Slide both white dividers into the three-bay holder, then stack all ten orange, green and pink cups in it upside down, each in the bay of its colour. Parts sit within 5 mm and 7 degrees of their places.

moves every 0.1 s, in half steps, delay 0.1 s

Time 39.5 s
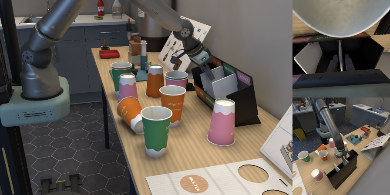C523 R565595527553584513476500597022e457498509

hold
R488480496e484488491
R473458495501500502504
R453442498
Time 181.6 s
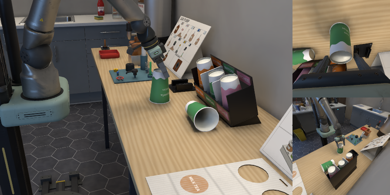C523 R520594540542590507483500599078e432482509

hold
hold
R497478499
R492454496498498501500
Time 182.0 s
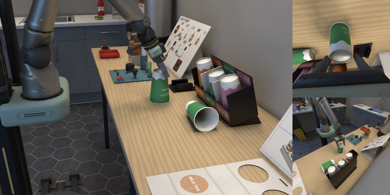C523 R520593540542590507483500599078e431482509

R490432491493494498500
R497426484488486496500
R509448471476474492500
R523478458464462489500e493498498
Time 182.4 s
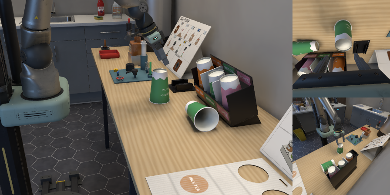C523 R520578535546589501469515594078e420478511

R528494454457458492500e508504493
R528496452455458493500
R527494457454460495500
R526498455451462500500
